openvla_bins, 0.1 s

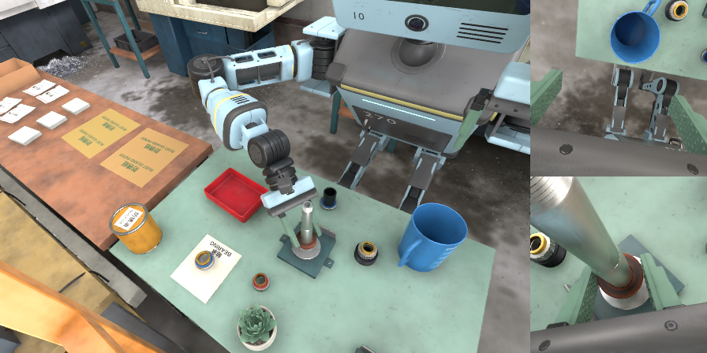R 90 130 619, 39 92 8, -90 40 -19, 44. L 357 -33 415, 9 66 75, -80 -40 45, 110. Base. Camera 625, -9 -66 -74

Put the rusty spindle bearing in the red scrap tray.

128 128 128 128 128 128 80 128 128 128 128 128 128 255 128 128 128
